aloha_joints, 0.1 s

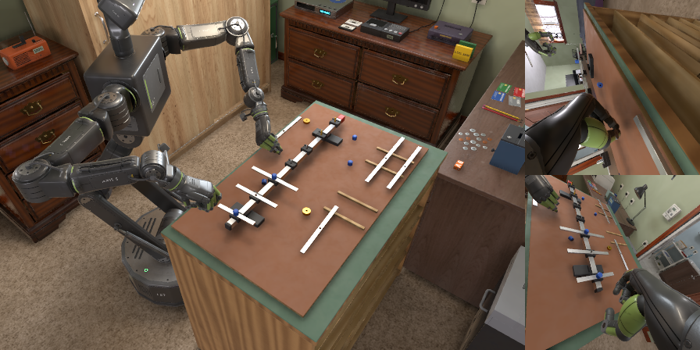R joints 88 107 -85 124 90 -56 3, 351 -420 1013, 0 0 -100, 97 26 0, 15, tips 18 26 107, 17 68 107, 6 43 74, -10 40 66, -21 39 60. L joints 91 29 -121 100 16 -11 8, 531 -10 894, 75 -18 -64, 29 95 8, 0, tips 15 -39 124, 17 -50 125, 6 -44 68, -10 -41 61, -21 -40 55. Torso joints 435. Base. Camera 646 -1194 1926, -11 71 -70, 99 12 -3
[1.586, 0.499, -2.110, 1.739, 0.285, -0.199, 0.148, 0.00, 0.015, -0.039, 0.124, 0.017, -0.050, 0.125, 0.006, -0.044, 0.068, -0.010, -0.041, 0.061, -0.021, -0.040, 0.055, 1.538, 1.863, -1.483, 2.167, 1.577, -0.970, 0.055, 0.16, 0.018, 0.026, 0.107, 0.017, 0.068, 0.107, 0.006, 0.043, 0.074, -0.010, 0.040, 0.066, -0.021, 0.039, 0.060, 0.435, 0.000, 0.000, 0.000]

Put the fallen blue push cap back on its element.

[1.556, 0.500, -2.097, 1.726, 0.268, -0.200, 0.142, 0.00, 0.015, -0.042, 0.123, 0.017, -0.049, 0.124, 0.006, -0.044, 0.069, -0.010, -0.041, 0.062, -0.021, -0.040, 0.055, 1.538, 1.862, -1.483, 2.168, 1.576, -0.971, 0.057, 0.16, 0.017, 0.025, 0.107, 0.017, 0.068, 0.107, 0.006, 0.043, 0.074, -0.010, 0.040, 0.065, -0.021, 0.039, 0.060, 0.435, 0.000, 0.000, 0.000]
